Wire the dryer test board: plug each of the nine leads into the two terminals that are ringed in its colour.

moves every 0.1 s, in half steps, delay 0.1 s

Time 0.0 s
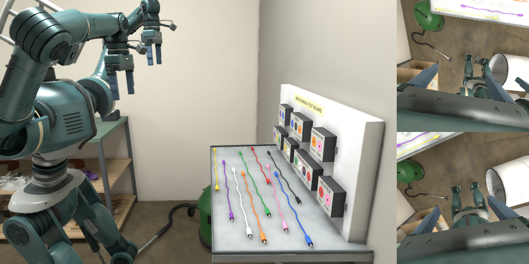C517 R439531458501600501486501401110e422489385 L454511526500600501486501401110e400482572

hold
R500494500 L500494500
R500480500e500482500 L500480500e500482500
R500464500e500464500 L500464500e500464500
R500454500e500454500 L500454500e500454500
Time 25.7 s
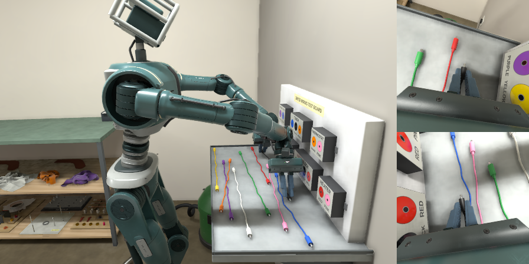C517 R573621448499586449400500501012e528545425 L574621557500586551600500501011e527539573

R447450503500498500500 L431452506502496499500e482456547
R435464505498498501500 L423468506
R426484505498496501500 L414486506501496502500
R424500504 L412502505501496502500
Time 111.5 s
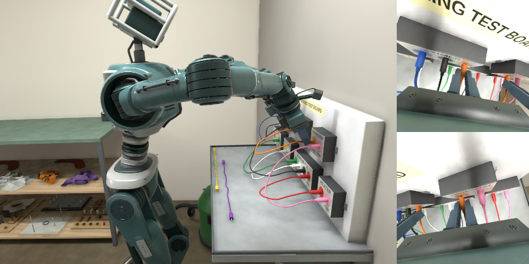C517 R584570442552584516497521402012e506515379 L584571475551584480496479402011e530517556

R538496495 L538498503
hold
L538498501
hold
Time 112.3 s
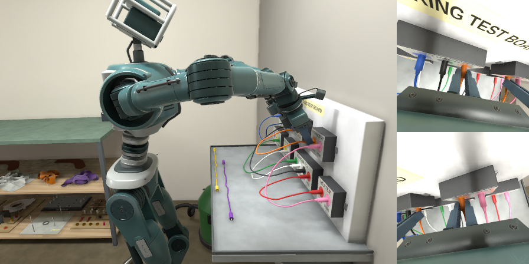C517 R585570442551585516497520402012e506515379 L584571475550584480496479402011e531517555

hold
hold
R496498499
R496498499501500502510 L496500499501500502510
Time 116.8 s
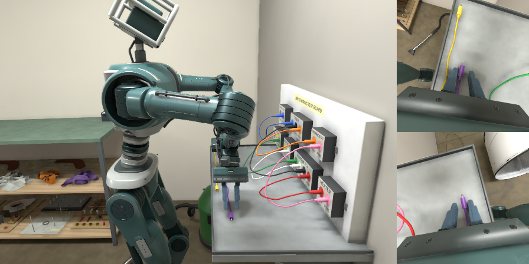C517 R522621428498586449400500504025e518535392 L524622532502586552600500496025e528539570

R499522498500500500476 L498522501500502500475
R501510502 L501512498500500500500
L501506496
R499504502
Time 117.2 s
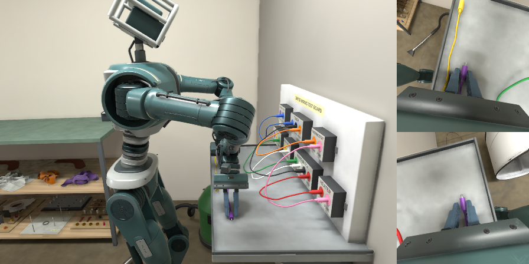C517 R522626427498586449400500503012e519537393 L522626533502585552600501495012e528542568

hold
R499504502502500499500
hold
hold
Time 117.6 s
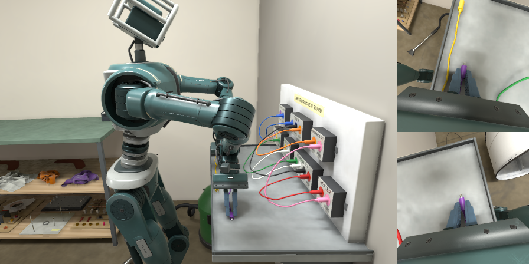C517 R522626427499586449400500503011e519538393 L523626532502585552600501495011e528542568

hold
R500490500e500488500 L504492499
R501474502 L504478501
R502444508502494499500 L506456507500506500500
R503422518503486497500 L508444514500514500500
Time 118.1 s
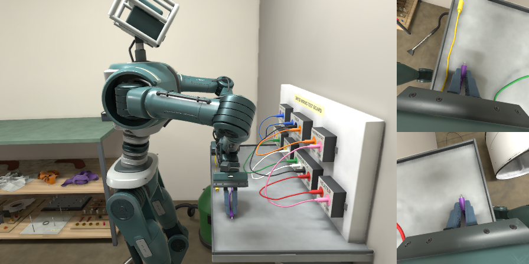C517 R522622428499586449400500502011e518533392 L523623532503586551600500495011e528539570

R505408530505480494500 L516444525498520499500
R508406541506474492500 L522454533498526499500
R509408552508472491500 L528460538499530498500
R511412557508470491500 L530466539499530498500
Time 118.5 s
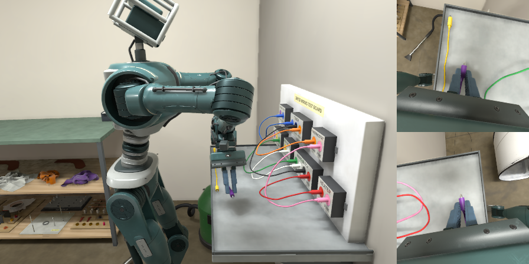C517 R523606434509588453401504489011e518525392 L526613537510586549598499481011e526532576

R510416564508470491500e506444527 L533470540498530499500
R513418567508472491500e505444538 L533474542498530499500
R513422571508472491500 L535478540499530498500e467468545
R516426575508470491500 L536480537499528498500e464474548
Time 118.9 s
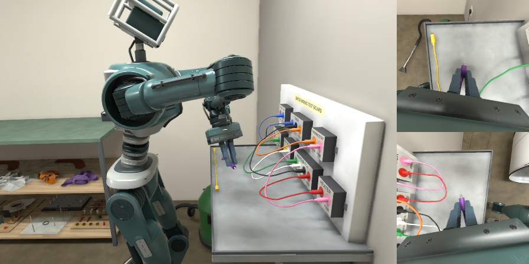C517 R525587447524589462406511469011e519513397 L533607545522587544592497460011e520524587

R516430577508470491500 L535484535499528498500e459488554
R519430580508472491500 L533486536498530499500e452506556
R520432582508472491500 L535488534498530499500e451506554
R522434581510470491500 L534490532498530499500e450510550
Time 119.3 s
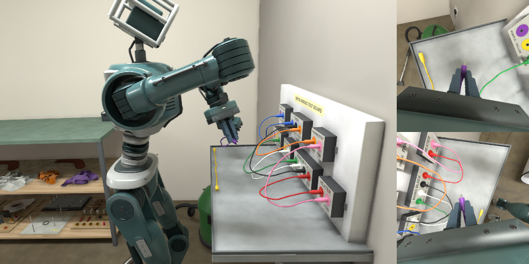C517 R529570465538589474417520449011e520503408 L541603553533587536579495439011e509522601

R526438582510470491500 L535492527499530498500e453516545
R529442583508472491500 L533494526499530498500
R534444586508472491500 L534496523498530499500
R538448587510470491500 L533496521498530499500
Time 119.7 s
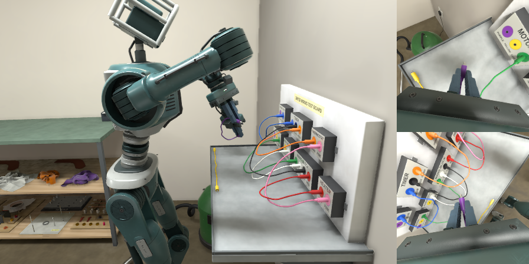C517 R533559480546588486429527435011e520499414 L547602558540587528566493426011e502524607

R546458585510470491500 L532498518498530499500
R552468585510470491500 L534498515498530499500e465516523
R558480585510470491500 L535500513498530499500
R561492586510470491500 L532502511498530499500
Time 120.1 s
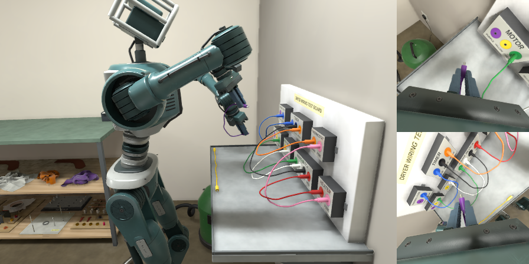C517 R542549498552585502446535424011e521497422 L555601562546587517549491413011e494525613

R563508586508472491500 L534502509498530499500
R562522584508472491500 L533502507498528499500
R560534583510472491500 L535504504498528499500
R559542581510472491500 L536504502498528499500
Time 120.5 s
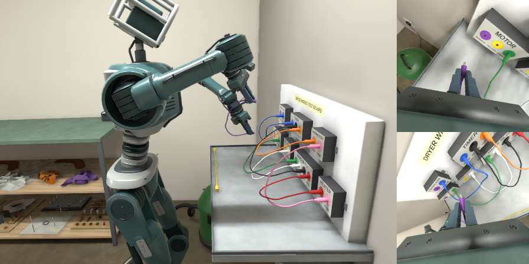C517 R555550516555581518465542417011e524503430 L562601564550587505529489405011e490526615

R558550577508472491500 L536506502498528499500
R557556573508474493500 L537508499498526499500
R556562569508476493500 L539510499498524499500
R553562561508478493500 L539510497499522498500
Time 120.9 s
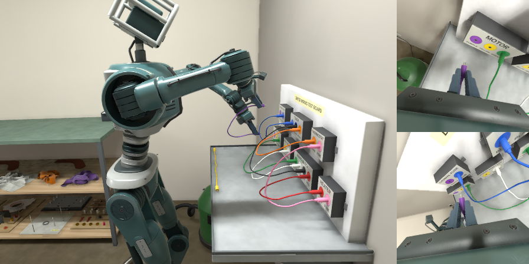C517 R567559532555577533484549414011e527513439 L569602564551586493510487401011e491526615

R541552548507484494500 L530508497499518498500
R530536531503490497500 L520506496500512500500
R521520515501494498500 L516502497
R518508503 L516502499e509510495
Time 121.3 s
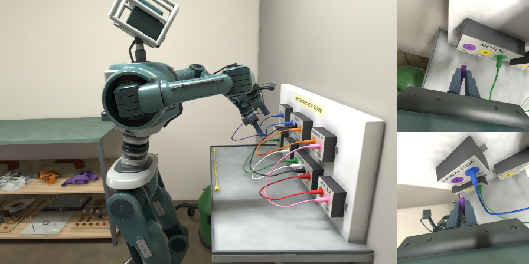C517 R576569542553573543496552415011e527522446 L576604564550585486497486401011e494526613

R512502499 L512500499
hold
R500500500
hold
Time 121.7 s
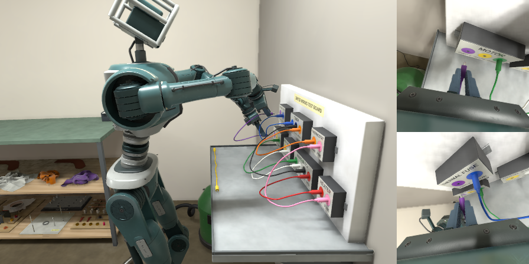C517 R579570543553573544498553415011e527524447 L578604564550585486496486401011e496528612

hold
hold
R511500501 L510498499499500498500
R523500501500502500500 L520494496
R527502500 L524494495
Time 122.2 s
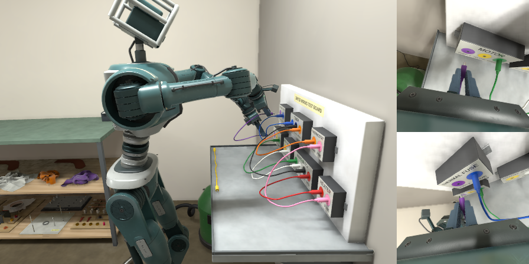C517 R579570543553573543498552415011e527524447 L579604564551585486496486401011e496528612

R525502499 L524498497
R523500500 L523500500
R521498500 L521498500
R520498498 L521498500499500498500
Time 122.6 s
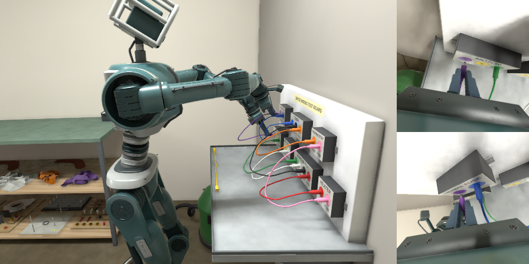C517 R585570543553573543497552415011e527525449 L584603563551585486496486401011e499527610

R522498496501502498500 L520498498
R527498494501502496500 L527498498499500496500
R531498493 L533496499500500494500
R538498493 L535496498
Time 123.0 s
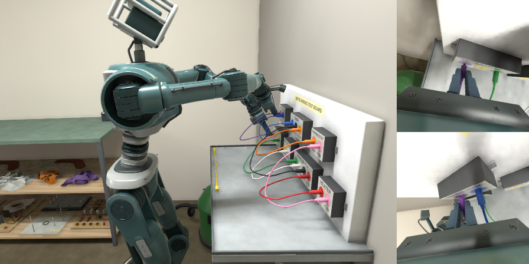C517 R587570543553573543497552415011e527526451 L586603563550585486497486401011e501528608

R538496493501504496500 L537496499
L533494499
hold
hold
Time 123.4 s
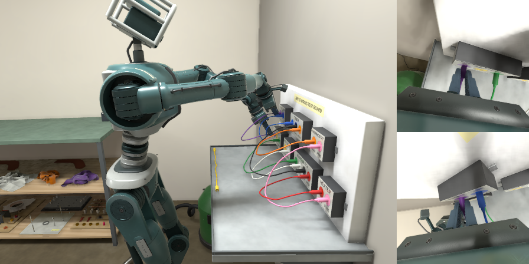C517 R588570543552574543497552415011e526527452 L587604563550586487496487401011e503528607

R535496492
R531496493 L529494498
R515498495501504496500 L512496499498500492500
R498500501501502498500 L498498499499500496500
R494500500 L493498498
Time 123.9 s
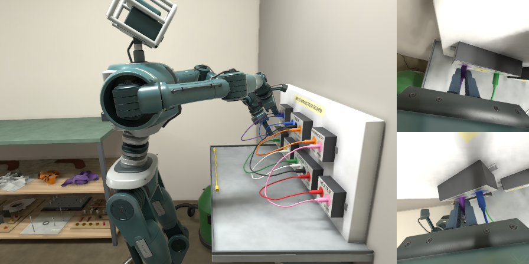C517 R588570543552574543497552415011e527526451 L587604563550585486496486401011e502528607

hold
hold
R499500498500500500510 L499498496498500501510
R500500500 L499498498
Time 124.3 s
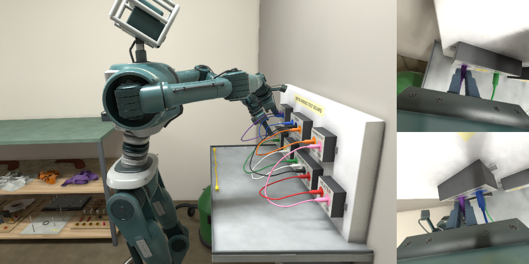C517 R588570543553573543497553415011e527526450 L587604563551585486496486401011e502528608

R500498500
R496496499 L496496501
R484490494 L484490503
R467482487498502501500 L469482507502498499500
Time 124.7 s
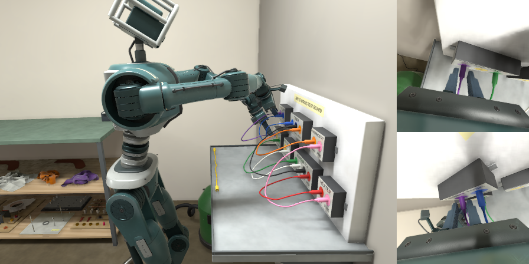C517 R587570543553573543497553415021e527525449 L586603563551585486497486401021e500528609

R441472476497510503500 L449478519502490499500
R420468467495518506500 L434480530500482500500
R410472462492526509500 L428488540501474502500e441498532
R408484456490532509500 L429496544502468501500e443500527
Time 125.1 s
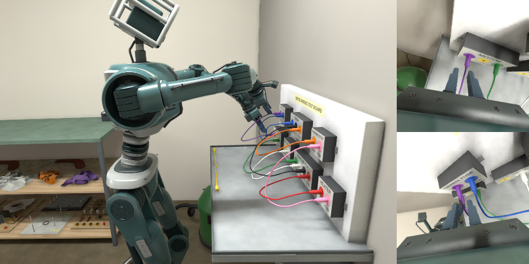C517 R574564537555575537488551415021e527516443 L575599567552585491505486401021e489527616

R413496451489534512500e491458496 L437502541503466503500
R421508444489536512500 L444504537503464503500
R429516442489536512500 L450502529502464501500
R434524438489536512500 L451506525502464501500
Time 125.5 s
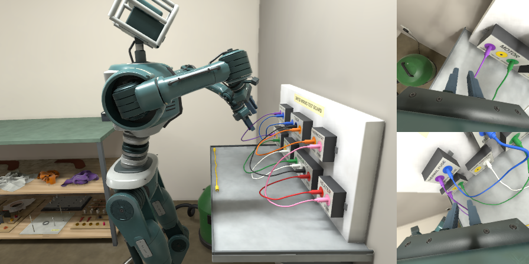C517 R558563529556580521467544416021e526510442 L564599575551586503527488404021e482528619

R438528437489536512500 L452506520503464503500
R442532436489538512500 L455506515503464503500
R444536435489538512500 L453508512503464503500
R447540434488536510500 L455508509502464501500
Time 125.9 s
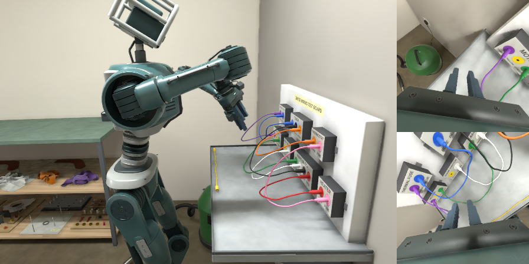C517 R545569516552585501444535425021e525509442 L554600579547587518550490414021e479529620

R449544434488536510500 L454510505502464501500
R452546435491536511504 L454510501502464501503
R454548436491536511500 L453512497503464503500
R457550438489534512500 L452512493503464503500
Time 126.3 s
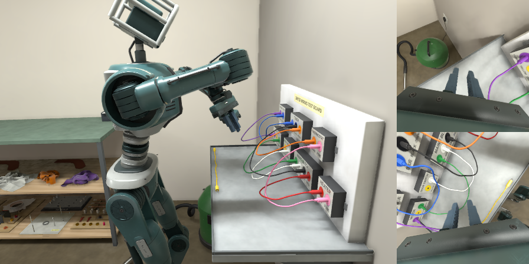C517 R535578502544588482424526441023e526511441 L544602580539587530571492430021e480530620

R458554442489534512500 L452514491503464503500
R460558443491536511500 L453516489502464501500
R461562445491536511500 L452520485502464501500e539504482
R464562448490536509500 L451522483502464501500e541502482
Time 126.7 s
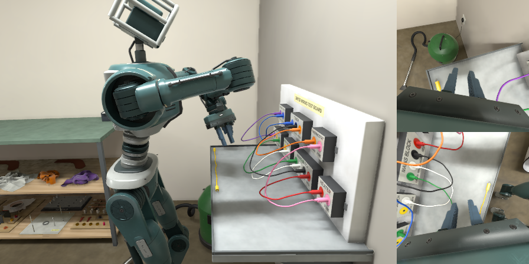C517 R526589490530589466409516460025e528518439 L534605579528587541587495451024e485531618

R465566452488534510500 L451526481503464503500
R468570455489534512500 L451530481503464503500
R470574463491534511500 L453534481502464501500
R475572470492534509500 L457536481502466501500
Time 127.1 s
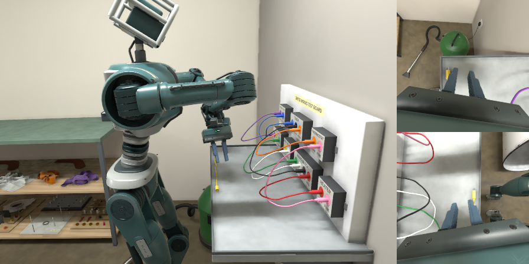C517 R518603479513588454402506484025e529528437 L524610575514586549597498475024e494533613

R481560478494526508500 L466532485501474502500
R490542486495518506500 L479524492501482502500
R494522495 L489512497500490500500
hold
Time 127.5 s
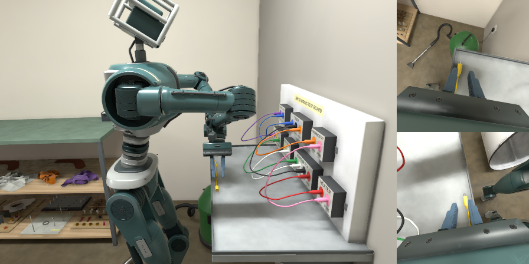C517 R515616474499586449400500503025e529537436 L516617572503586552600500494024e499537610

R500500500500500500500 L500500500
hold
R500500500501500502496 L500502500501500502497
R498504499500500508500 L499506504500500508500
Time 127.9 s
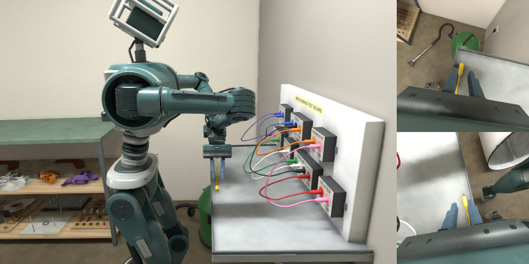C517 R514617474498586448400500505025e529538436 L516617572503586552600500496024e499538610

R496510495501500518500 L498510509499500517500
R497514490502498527500 L497514511499500525500
R497518490502498529500 L496518514501500531500
R496520493501498525500 L495522512502500527500
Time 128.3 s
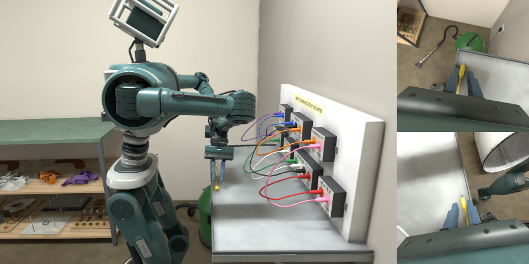C517 R514619473486585449401486503021e529541433 L515619574491585552599513496021e501538608

R496522493501500518500 L496524509501500518500
R497522497501500510500 L497522505501500510500
R501518498 L501518502
R515510500 L515510500
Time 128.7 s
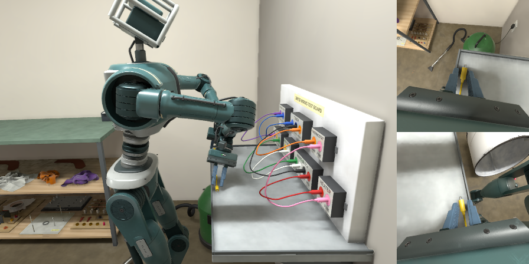C517 R513623472477583450403475503021e528545432 L515624576481583552597525496021e502540607

R523506501499500498500 L523504500499500498500
R512504505500500485500 L513504496500500485500
R494506508498500473500 L496508495498500471500
R490508507498500465500 L488510495498500465500
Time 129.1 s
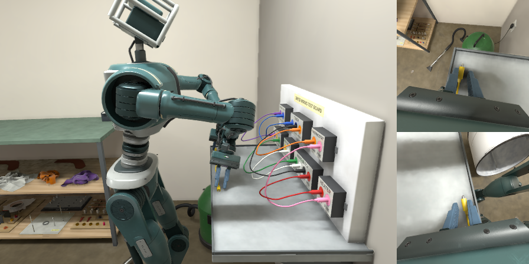C517 R516625472480584449402478503021e528545433 L518625576484583553598522496021e503540606

R495508504499500467500 L490512495497500468500e484502511
R497506503500500479500 L494508495498500480500
R499506502502500493479 L494508495498500494478
R499504504 L496506495498500501500
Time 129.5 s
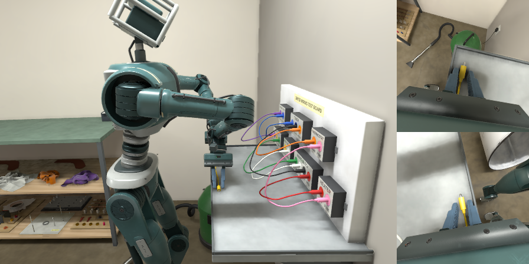C517 R515626473498585448400500504021e528543436 L517626575502585552600500496021e500540608

R497504505501500502500 L498506494
hold
hold
hold
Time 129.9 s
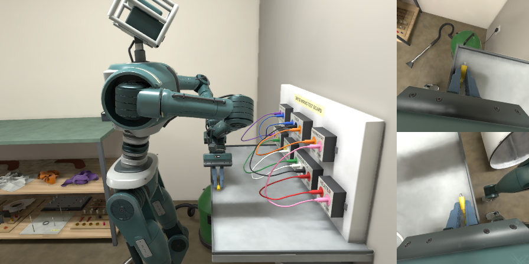C517 R515626473499585448400501503012e528543437 L516626575502585552600500496011e500541608

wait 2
R498490501 L503494497
R501476504501498502500 L504480499498502499500
R508456512502492499500 L507460510498508501500
R511446524502486499500 L513448521498514501500
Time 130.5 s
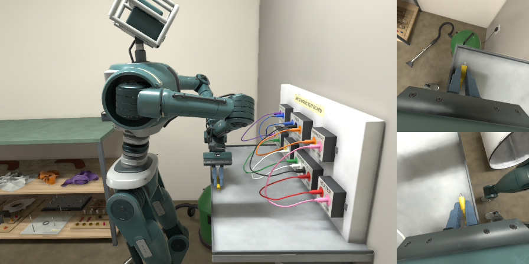C517 R515623474499586449400500503012e528542436 L517624574503586551600500495011e500540609

R518446541501476498500 L523450535498524499500
R528454552501468498500 L531460543498532499500
R534462559503464497500 L536470546499536498500
R536466560505464496500 L540476543499536498500
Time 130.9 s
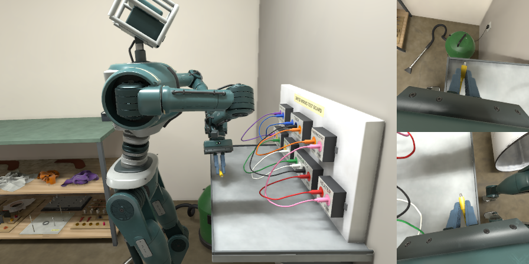C517 R519613481508586450401501487012e529535441 L521615581511587549598499479011e489534616

R540472559505464496500 L542478536498536499500
R541476561505464496500 L544480531498536499500
R545486562505462494500 L545484526498536499500
R547498561503462495500 L546486522498536499500
